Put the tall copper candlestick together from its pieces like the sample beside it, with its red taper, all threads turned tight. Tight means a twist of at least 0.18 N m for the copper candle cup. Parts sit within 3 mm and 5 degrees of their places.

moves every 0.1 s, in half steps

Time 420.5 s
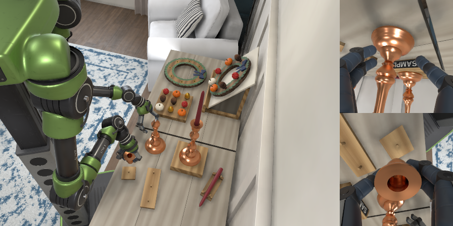C550 R467786423499600500408499539031t500476644i512523646m488523646e424718350 L488799476530579447579509560061t500540646i512461646m488461647e378718479

R537420558500450497500
R537420558500452497500
R537420558500452497500
R537420558500452500500
R536420560500450500500
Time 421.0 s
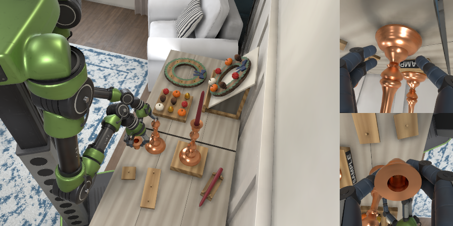C550 R475770434500600500400500507031t500476644i512523646m488523646e425720356 L487801473531577445580510560061t500540646i512461646m488461647e377718479

R539420560500450500500
R537422558501450499500
R539424560501450499500
R539428560501450499500
R538436562501450499500
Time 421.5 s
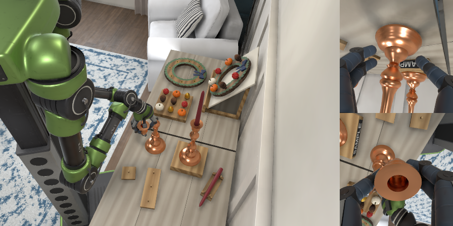C550 R483755445500600500404500473031t500476644i512523646m488523646e428722367 L487801473531577445580510560061t500540646i512461646m488461647e377718479

R541444563500452497500
R543456564500452497500
R544468566499452499500
R543482564500454500500
R537494558500460500500
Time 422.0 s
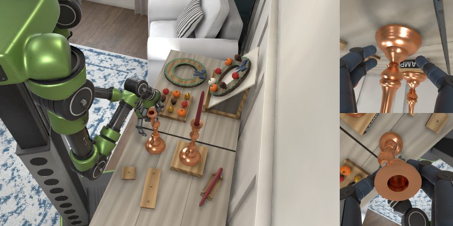C550 R492746457500600500418500443031t500476644i512523646m488523646e434723380 L487801474531577445580510560061t500540646i512461646m488461647e377718479

R524500541501474499500
R512502522501486499500
hold
hold
hold
